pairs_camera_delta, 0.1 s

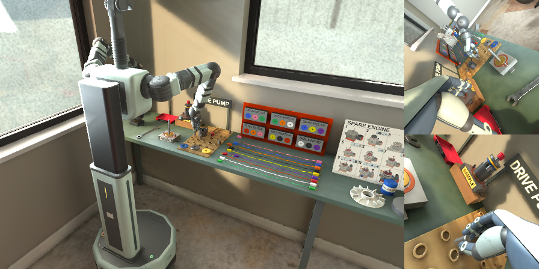R -46 -25 1764, -2 89 46, 14 -45 88, 9, tips 13 28 104, 20 49 106, 5 50 106, -8 34 53. L -362 -277 1890, -2 89 46, -92 -19 34, 81, tips 13 10 103, 18 -89 104, 3 -89 105, -11 -90 102. Base. Camera 1638, 2 -89 -46

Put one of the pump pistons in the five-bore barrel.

R: position x=+33 y=-32 z=+15 rotation rx=-0.1 ry=+0.0 rz=+0.0 grip=-9 thumb thumb_x=+0 thumb_y=+3 thumb_z=-1 index index_x=+0 index_y=-2 index_z=-1 middle middle_x=+0 middle_y=-2 middle_z=-1 ring ring_x=+0 ring_y=+0 ring_z=+0 | L: position x=+0 y=+0 z=+0 | base forward=+0 left=+0 turn_left=+0.0
